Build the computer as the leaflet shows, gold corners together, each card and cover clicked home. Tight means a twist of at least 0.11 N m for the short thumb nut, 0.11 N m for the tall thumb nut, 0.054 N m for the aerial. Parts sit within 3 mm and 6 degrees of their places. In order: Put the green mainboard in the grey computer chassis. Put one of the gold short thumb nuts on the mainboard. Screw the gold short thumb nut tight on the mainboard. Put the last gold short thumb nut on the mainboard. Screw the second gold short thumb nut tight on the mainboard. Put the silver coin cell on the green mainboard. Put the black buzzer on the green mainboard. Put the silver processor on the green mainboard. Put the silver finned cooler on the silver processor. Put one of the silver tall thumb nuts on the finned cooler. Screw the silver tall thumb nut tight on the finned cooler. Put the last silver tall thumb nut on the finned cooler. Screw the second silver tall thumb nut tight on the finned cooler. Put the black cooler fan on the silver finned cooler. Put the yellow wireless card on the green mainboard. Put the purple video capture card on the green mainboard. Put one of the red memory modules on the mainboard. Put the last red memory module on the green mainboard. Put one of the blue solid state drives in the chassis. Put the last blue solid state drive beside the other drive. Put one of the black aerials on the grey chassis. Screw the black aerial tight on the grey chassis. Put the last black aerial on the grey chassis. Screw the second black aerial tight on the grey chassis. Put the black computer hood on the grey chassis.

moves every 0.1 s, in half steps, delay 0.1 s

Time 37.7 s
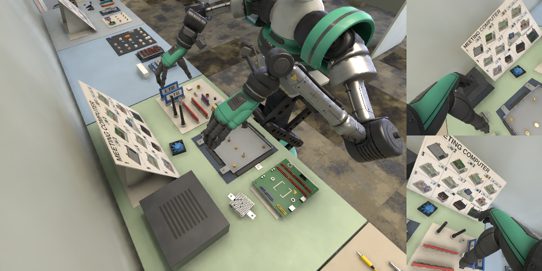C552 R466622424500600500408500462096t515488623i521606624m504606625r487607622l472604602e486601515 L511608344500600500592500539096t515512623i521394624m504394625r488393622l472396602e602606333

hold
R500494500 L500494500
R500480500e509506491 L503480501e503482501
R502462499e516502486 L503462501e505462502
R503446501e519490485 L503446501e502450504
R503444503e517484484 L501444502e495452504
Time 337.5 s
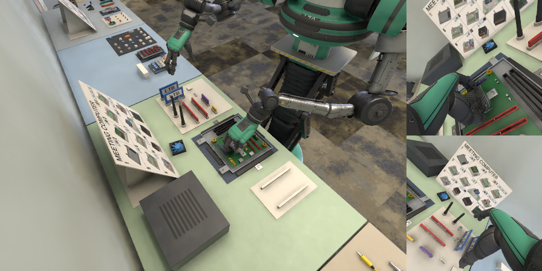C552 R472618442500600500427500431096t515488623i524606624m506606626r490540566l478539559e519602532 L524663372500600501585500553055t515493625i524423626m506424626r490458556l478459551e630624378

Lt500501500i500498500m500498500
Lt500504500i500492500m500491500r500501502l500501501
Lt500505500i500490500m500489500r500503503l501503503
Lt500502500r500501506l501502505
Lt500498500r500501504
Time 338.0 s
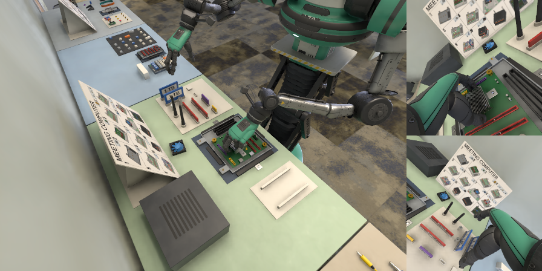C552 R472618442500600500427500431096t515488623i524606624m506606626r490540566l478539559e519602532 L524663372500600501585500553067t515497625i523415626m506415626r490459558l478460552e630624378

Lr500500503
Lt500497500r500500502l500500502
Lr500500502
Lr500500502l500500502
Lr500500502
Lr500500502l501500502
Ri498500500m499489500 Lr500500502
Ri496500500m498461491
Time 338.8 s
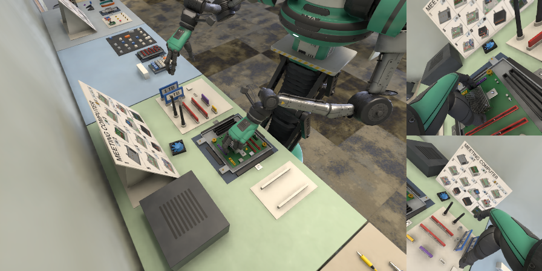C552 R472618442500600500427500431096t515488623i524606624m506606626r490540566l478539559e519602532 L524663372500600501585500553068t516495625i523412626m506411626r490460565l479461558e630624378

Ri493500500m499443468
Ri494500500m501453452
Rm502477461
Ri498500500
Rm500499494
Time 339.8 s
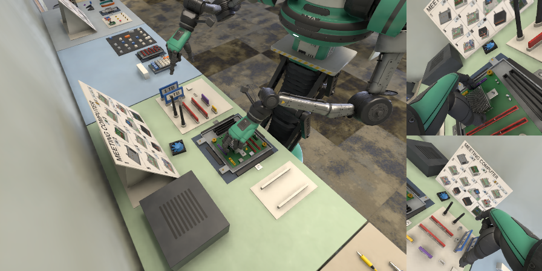C552 R471620442500600500428500431065t515492624i515600625m506543575r490540566l478539559e519603532 L524661372500600501585500553068t516495625i523412626m506411626r490460566l479461559e630624378

R478544481497496503500t500511500i500487500 L529430476500498500500
R478544481497496503500t500512500i500487500 L552440459500494500500
R477542484t500513500i500487500 L570452446500492500500
R477542484497496503500t500511500i500488500 L575460439500494500500
R479544483496496502500t500510500i500490500 L575460437500494500500
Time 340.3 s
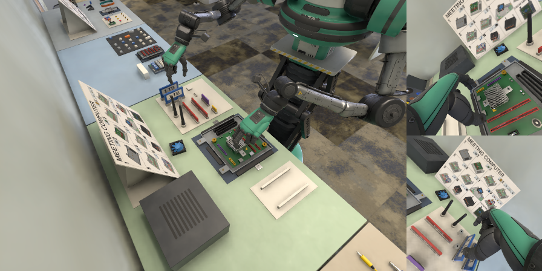C552 R465631437498600498430498429035t515511625i515579625m506543575r490540566l478539559e519605529 L534646364499600500583501556068t516495625i523412626m506411626r490460566l479461559e637621373

R477544484496496502500t500509500i500496500 L575460439499492498500
R477544484497496503500t500498500 L575460439501492497500
R477544484497496503500t500503499i500494499m500500498r500500499l501500499 L575462439501494497500e567462474
R479544483t500502500i500498500m500501500r499500500l501500500 L575462439499494498500
R480544485499498503500t500503500 L577460438500492500500
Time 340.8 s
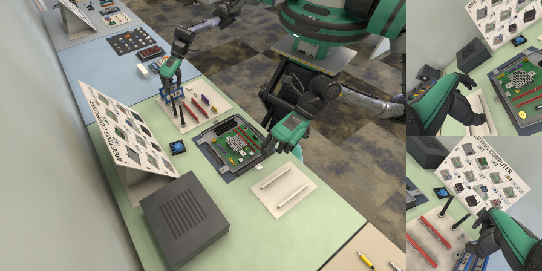C552 R459643433497600496433495426022t515519624i515570625m506543574r490540566l479539559e520609525 L554635348499600500579500561068t516495625i523412626m506411626r490460566l479461559e654614366

R483544488497498503500t499500500r500500501l500500501 L577460438500492500500
R490540493t500501500 L575460439499492498500
R497534497t500505499i500495499m500500499r500500499l500500499 L574462440499492498500
R500520500500500500500t500503500i499500500m500499500r500501500l500499500 L573462443502494499500
Rt500504499i500497499m500500499r500500499l500500499 L568464447502494499500
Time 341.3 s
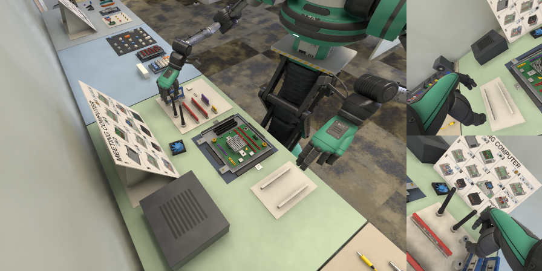C552 R455654430495600494434493425018t515523624i516568625m506544574r490540566l479539559e521612522 L573625332499600500575501566068t516495625i523412626m506411626r490460566l479461559e672602363

Rt500499500i500502500m500500501r500500501l501500500 L554472455499494498500
R500498500t500499500 L537480470
Rl500500501 L518490485
hold
hold
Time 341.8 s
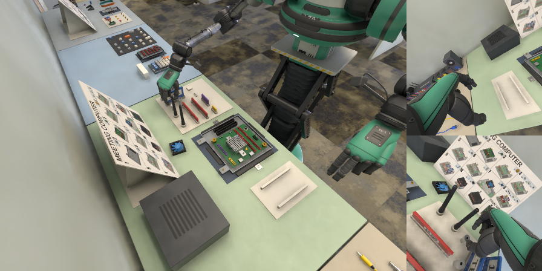C552 R455654430495600495434493425016t515525624i516569625m506544575r490540566l479539559e521612521 L586618323499600500573501569068t515495625i523412626m506411626r490460566l479461559e680597365

R498514501
R499530503
R501536502
R501532502 L500500500
R501520502
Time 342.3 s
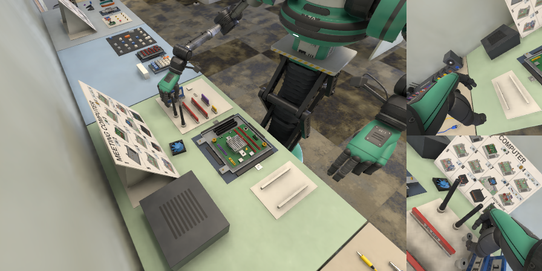C552 R455659430495600495434493425016t515525624i516569625m506544575r490540566l478539560e522613521 L586618323500600500573500569068t515495625i523412626m506411626r490460566l479461559e680597365

hold
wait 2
Rt500504500i500497500
hold
hold
Rt500503500i500497500
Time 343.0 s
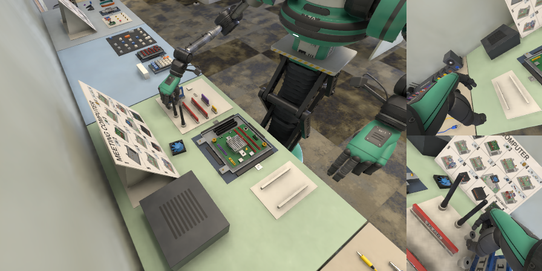C552 R455662431495600495434493425013t515527624i516567625m506544575r490540566l478539560e522613521 L586618323500600500573500569068t515495625i523412626m506411626r490460566l479461559e680597365

hold
Rt500503500i500497500
Ri500497500
Rt500503500i500497500
Ri500497500
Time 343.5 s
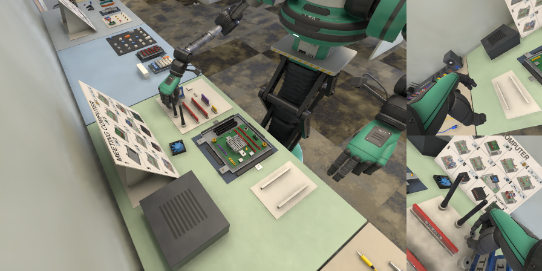C552 R455662431495600495434493425007t515531624i516563625m506544575r490540566l478539560e522613521 L586618323500600500573500569068t515495625i523412626m506411626r490460566l479461559e680597365

Rt499499500i499500500
Rt500503499i500497499m500500499r500500499l500500499
Rt501508498i501493498m500500497r500500497l501500497
Rt501509497i501491497
Rm500500497r500500497l501501497
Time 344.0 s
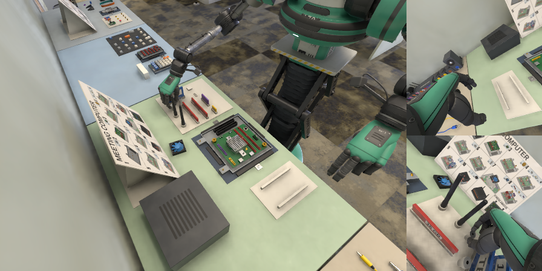C552 R455662431495600495434493425005t515532624i516561625m506544573r490540565l478539559e522613521 L586618323500600500573500569068t515495625i523412626m506411626r490460566l479461559e680597365

Rm500500497r500500497l501500497
Rt500508498m500500497r500500497l501500498
Rm500500497r500500497l500500498
R502488499m500500497r500500497l500500498
R500466500
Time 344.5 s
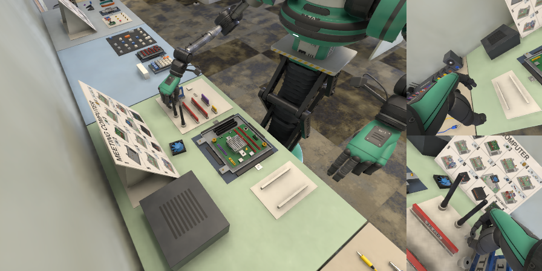C552 R455662431495600495434493425005t515532624i516560625m506544569r490540561l479539555e522613521 L586618323500600500573500569068t516495625i523412626m506411626r490460566l479461559e680597365

R500442500t501509498m500500497r500501497l500501498
R499422498
R501412497m500500497
R506410495
R517414488m500501498r499501499l500501499
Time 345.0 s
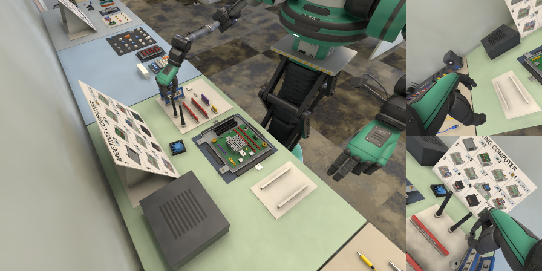C552 R455646430495600494434493425005t515533624i516561625m506544565r490541557l479541552e519610522 L586618323500600500573500569068t516495625i523412626m506411626r490460566l479461559e680597365

R531422477
R549436462
R567454449r500502499
R578472440
R585486437
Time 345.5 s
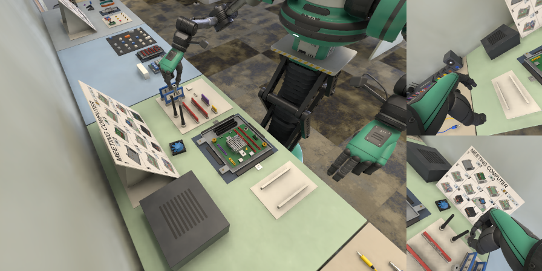C552 R465628423495600495434493425005t515533624i516561625m506545563r490542556l478542551e515608519 L586618323500600500573500569068t516495625i523412626m506411626r490460566l479461559e680597365

R587494436
R587498436499500498500
R586500434
R585500437
R585498437
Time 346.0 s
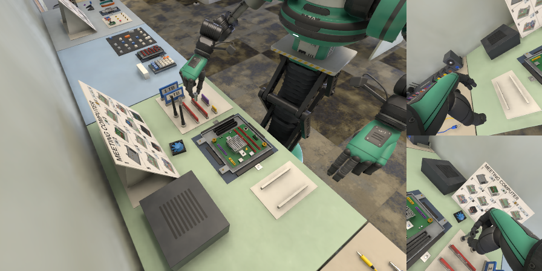C552 R488627406496600495434493426005t515533624i516561625m506545563r490543556l478542551e516615505 L586618323500600500573500569068t516495625i523412626m506411626r490460566l479461559e680597365

R587498436
R585508437
R583522440
R571540448499500498500
R556558459
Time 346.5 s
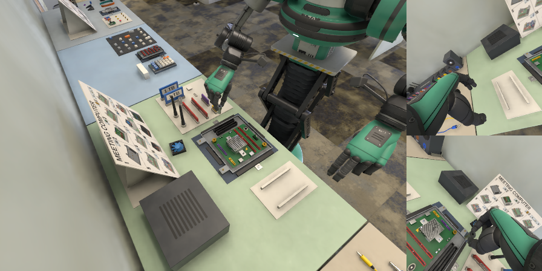C552 R510629390496600495434493426005t515533624i516561625m506545563r490543556l478542551e522620487 L586618323500600500573500569068t516495625i523412626m506411626r490460566l479461559e680597365

R537574474
R520582486
R509578496
R504564498
R501542502e501502513
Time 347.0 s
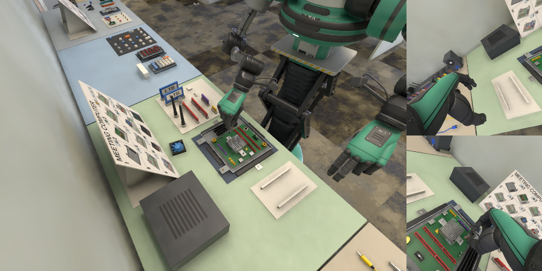C552 R519647383496600495433494426005t515533624i516561625m506545563r490543556l478542551e529624486 L586618323500600500573500569068t515495625i523412626m506411626r490460566l479461559e680597365

R500518500
hold
Rt502509497i501493498
hold
hold
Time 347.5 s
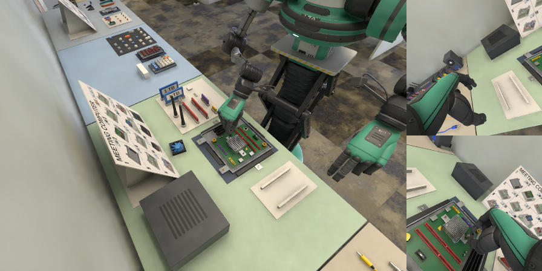C552 R519653383496600495433494426005t515533624i516561625m506545563r490543556l478542551e529625488 L586618323500600500573500569068t516495625i523412626m506411626r490460566l479461559e680598365

R499500503
R495502502
R493504503
R495506502
R496508502
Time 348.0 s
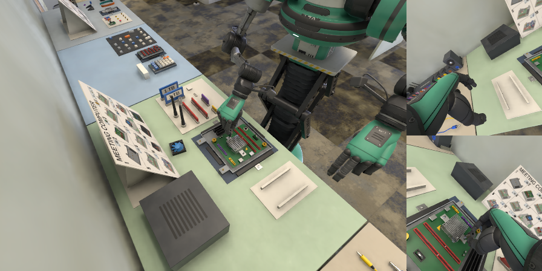C552 R518653383496600495434494426005t516533624i516561625m506545563r490543556l478542551e529624488 L586618323500600500573500569068t515495625i523412626m506411626r490460566l479461559e680598365

R498510501499500503500
R498510501
R500510500
R500508500
R500508500
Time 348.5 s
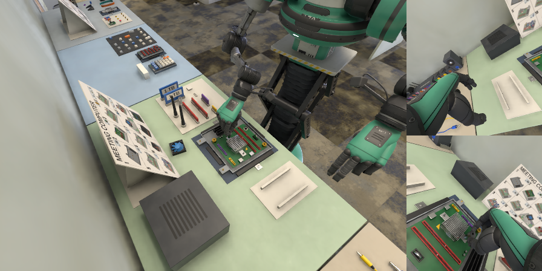C552 R517656383495600494434493426005t516533624i516561625m506545563r490543556l478542551e529625489 L586618323500600500573500569068t515495625i523412626m506411626r490460566l479461559e680598365

R500508500
R501510502
R500500500
R500498500
hold
